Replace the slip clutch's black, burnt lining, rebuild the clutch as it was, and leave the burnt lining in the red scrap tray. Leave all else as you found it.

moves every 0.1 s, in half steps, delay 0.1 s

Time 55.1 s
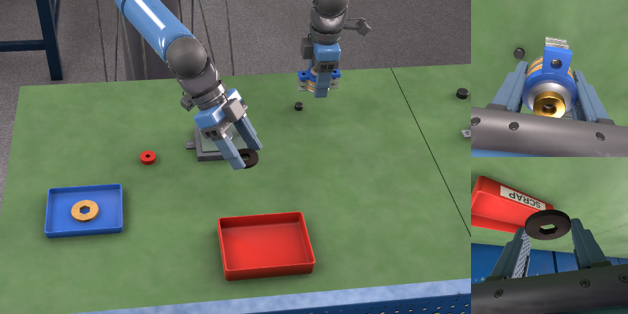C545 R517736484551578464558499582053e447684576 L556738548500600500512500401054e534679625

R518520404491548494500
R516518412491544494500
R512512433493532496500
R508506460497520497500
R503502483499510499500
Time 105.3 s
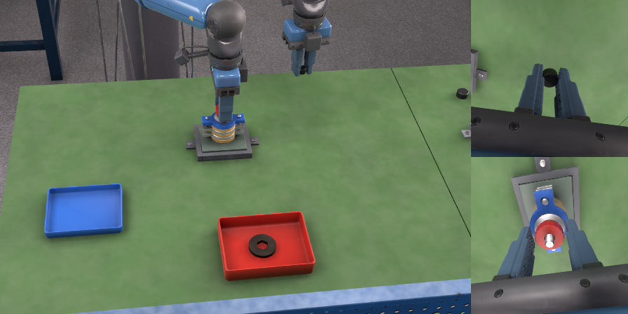C545 R504742529500600500475500597042e447685585 L548738562500600500596500529019e529684639

R499498501500398500500
R500500500500398500500
R500500500500398500500
R500498500500398500500
R500500500500398500500
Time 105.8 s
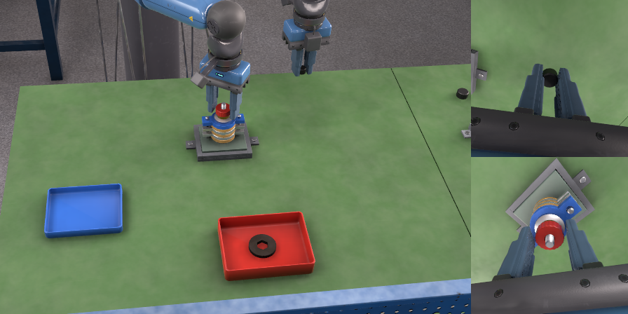C545 R504742529500600500405500533042e447685585 L548738562500600500596500529019e529684639

R500500500500398500500
R499500501500406500500
R501498501500442500500
hold
R500500500
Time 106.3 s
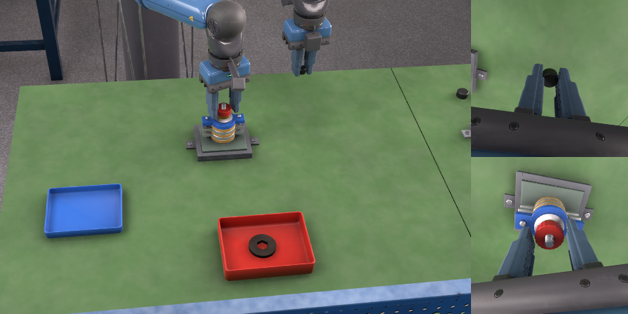C545 R504742529500600500412500452042e447685585 L548738562500600500596500529019e529684639

R497500500500500500460
R499500501500500500460
R500500500499500499460
hold
R500498500500500500464
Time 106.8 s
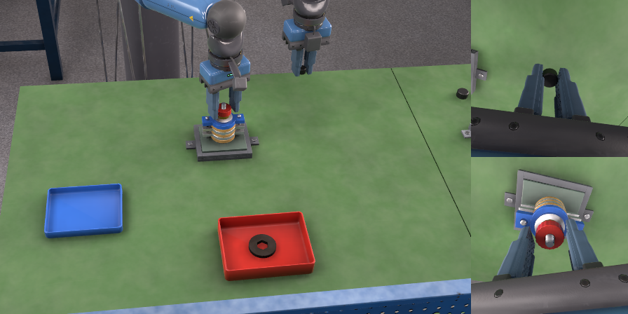C545 R504742529500600500413500451036e447685585 L548738562500600500596500529019e529684639

hold
R500498500500508500500
R500498500500544500500
R500500500500582500500
R500500500500598500500
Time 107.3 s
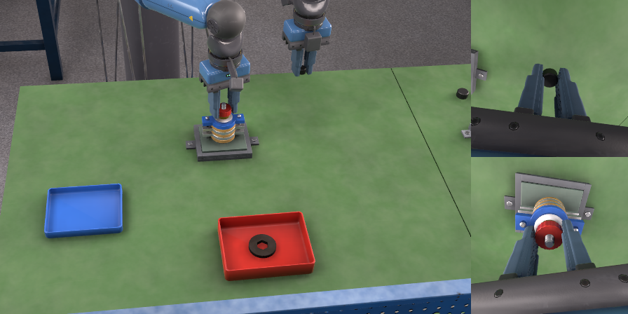C545 R504742529500600500407500464033e447685585 L548738562500600500596500529019e529684639

R500500500500602500500
R500500500500602500500
R500500500500602500500
R500498500500602500500
R500498500500602500500
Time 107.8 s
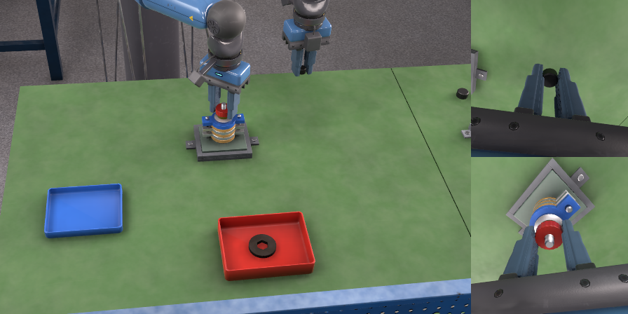C545 R504742529500600500412500548033e447685585 L548738562500600500596500529019e529684639

R500498500500600500500
R500498500500602500500
R500498500500602500500
R500498500500602500500
R500498500500602500500
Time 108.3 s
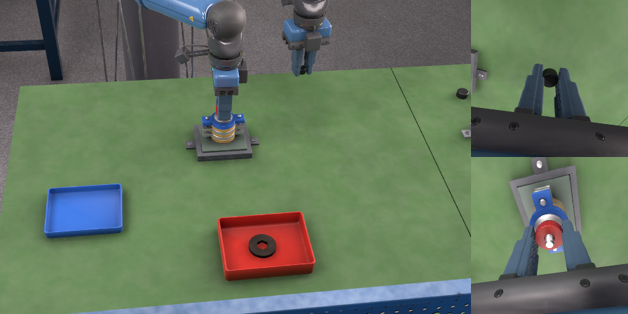C545 R504742529500600500501500600033e447685585 L548738562500600500596500529019e529684639

R500498500500602500500
R500498500500602500500
R500498500500602500500
R500498500500602500500
R500498500500602500500
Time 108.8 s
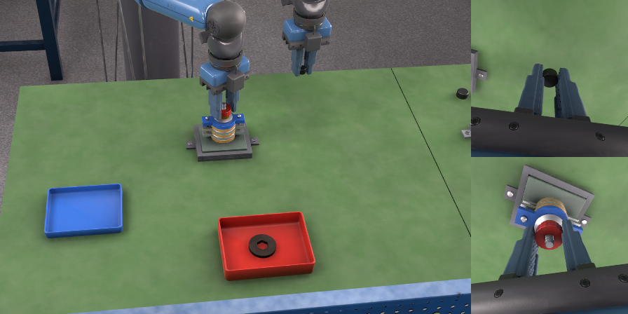C545 R504742529500600500584500555033e447685585 L548738562500600500596500529019e529684639

R500498500500602500500
R500498500500602500500
R500498500500602500500
R500498500500602500500
R500498500500602500500
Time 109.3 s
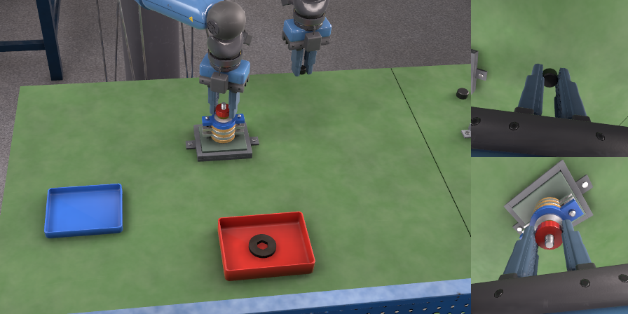C545 R504742529500600500595500470033e447685585 L548738562500600500596500529019e529684639

R500498500500602500500
R500498500500602500500
R500498500500594500500
R500498500500558500500
hold
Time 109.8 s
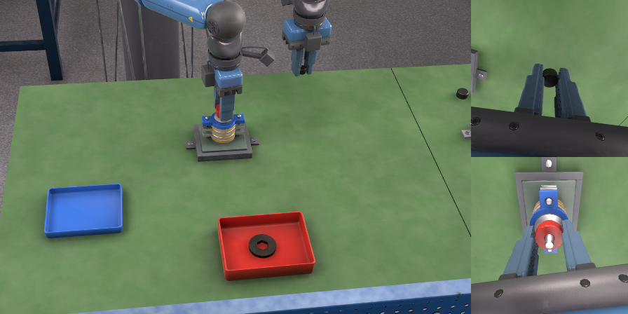C545 R504742529500600500521500402033e447685585 L548738562500600500596500529019e529684639

R500498500500504500500
hold
R500498500500502500517
hold
hold
hold
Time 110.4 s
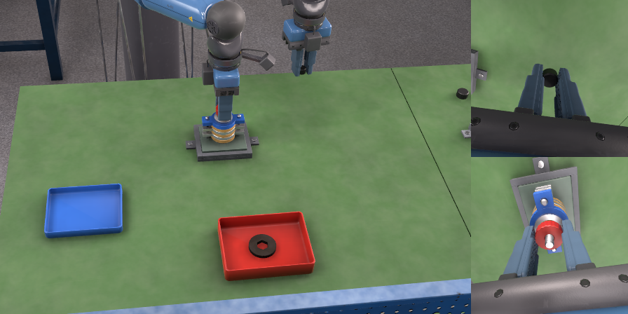C545 R504742529500600500513500401033e447685585 L548738562500600500596500529019e529684639

hold
hold
R499498501
R499486501
R500472500
R494460494500492500500
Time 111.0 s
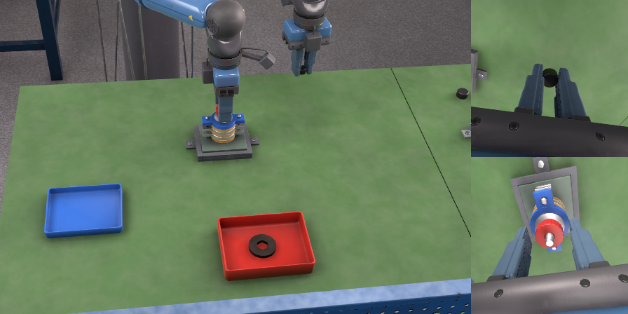C545 R504741529500600500512500401050e447685585 L548738562500600500596500529019e529684639

R483456489500482500540 L497500500
R467468476500464500540 L486496492
R449486464500446500540 L470494479
R433498452500430500536 L447488460500502500500
R424504443499418501500 L427484446
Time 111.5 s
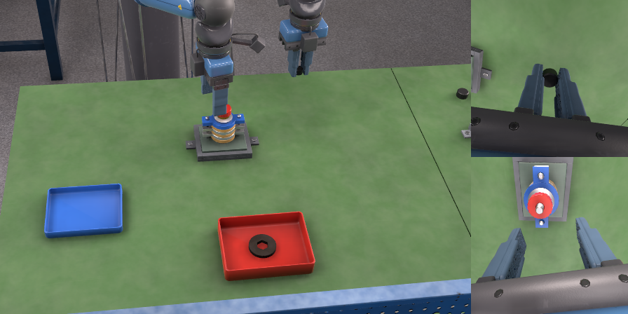C545 R497732524501600500539500408072e446685584 L545737560500600500596500529019e529684637

R420510442499414501500 L417480439
R420514442500414503500 L416480438
R423514442499414501500 L414484436499500501500
R424516443500414500500 L414490436
R427516449499420501500 L417496439
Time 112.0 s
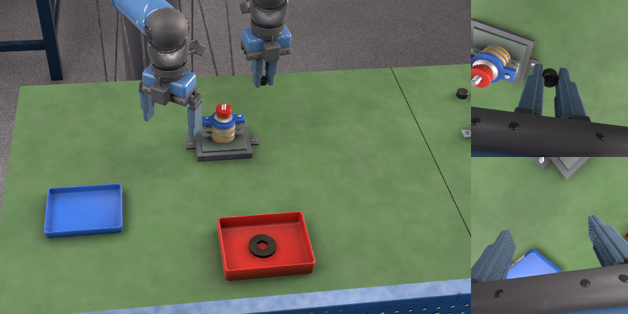C545 R477734509500600500590500457094e443685581 L525733545501600500596499528019e524679623

R434514453499428501500 L421500443
R454510467499448501500 L440500458
R473504479499468501500 L463500472
R489500492 L484500488
R499500499500496500500
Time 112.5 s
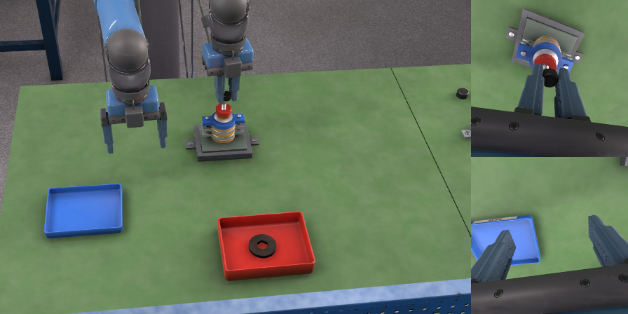C545 R460738497500600500598500521094e442684575 L504733529500600500596500528019e517671609

hold
hold
L500508500
R499500501 L499516499
L499520499
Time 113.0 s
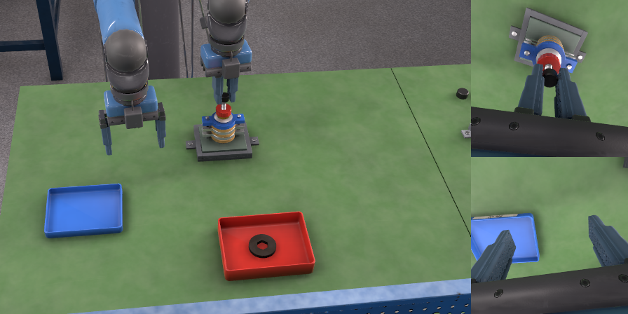C545 R460738497500600500597500523094e442684574 L504733529500600500596500528019e516671608

L500520500
L501518501
L501516501
L500520503
L500526503
